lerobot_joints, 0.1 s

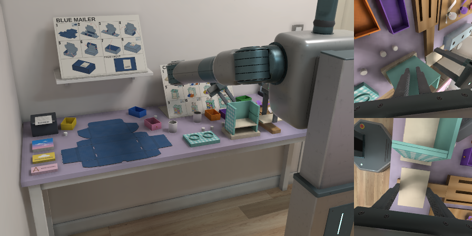R joints 72 39 -91 115 -109 85 -15, 521 -169 71, 1 0 -100, 100 2 1, 83. L joints 73 18 -86 66 -61 83 -147, 588 -8 106, -51 -46 -73, -1 -85 53, 20. Torso joints 764. Base. Camera -877 820 762, 87 -30 -39, -33 -95 1
{"right_j1.pos": 72.0, "right_j2.pos": 39.5, "right_j3.pos": -90.6, "right_j4.pos": 115.3, "right_j5.pos": -108.7, "right_j6.pos": 84.9, "right_j7.pos": -14.7, "right_grip.pos": 65, "left_j1.pos": 72.5, "left_j2.pos": 17.6, "left_j3.pos": -86.3, "left_j4.pos": 65.6, "left_j5.pos": -61.4, "left_j6.pos": 83.3, "left_j7.pos": -147.0, "left_grip.pos": 16, "t1.pos": 763.8, "forward.pos": 0.0, "left.pos": 0.0, "turn_left.pos": 0.0}

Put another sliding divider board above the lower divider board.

{"right_j1.pos": 70.9, "right_j2.pos": 40.5, "right_j3.pos": -91.4, "right_j4.pos": 126.3, "right_j5.pos": -110.2, "right_j6.pos": 87.7, "right_j7.pos": -3.9, "right_grip.pos": 57, "left_j1.pos": 72.5, "left_j2.pos": 17.6, "left_j3.pos": -86.2, "left_j4.pos": 65.6, "left_j5.pos": -61.3, "left_j6.pos": 83.4, "left_j7.pos": -147.0, "left_grip.pos": 16, "t1.pos": 762.9, "forward.pos": 0.0, "left.pos": 0.0, "turn_left.pos": 0.0}
